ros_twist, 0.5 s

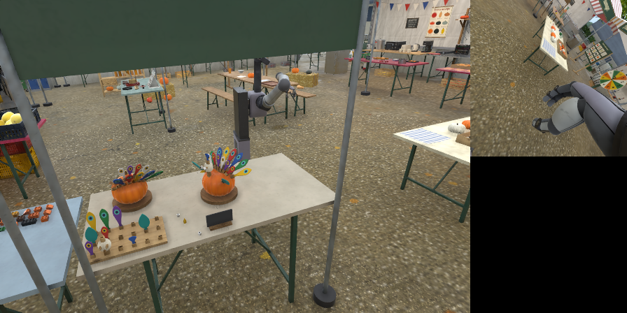R 323 -80 359, 0 0 -100, 96 -29 0, 35, tips 12 15 105, 19 63 105, 5 63 105, -9 34 55. Base. Camera -562 -2312 936, 15 89 -43, 98 -19 -5

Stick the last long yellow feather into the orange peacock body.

twist: {linear: {x: 0.000, y: 0.000, z: 0.000}, angular: {x: 0.00, y: 0.00, z: 0.00}}
gripper: {position: 0.035}
thumb: {thumb_x: 0.000, thumb_y: 0.000, thumb_z: 0.000}
index: {index_x: 0.000, index_y: 0.000, index_z: 0.000}
middle: {middle_x: 0.000, middle_y: 0.000, middle_z: 0.000}
ring: {ring_x: 0.000, ring_y: 0.000, ring_z: 0.000}
cmd_vel: {linear: {x: -0.118, y: -0.044}, angular: {z: -0.028}}
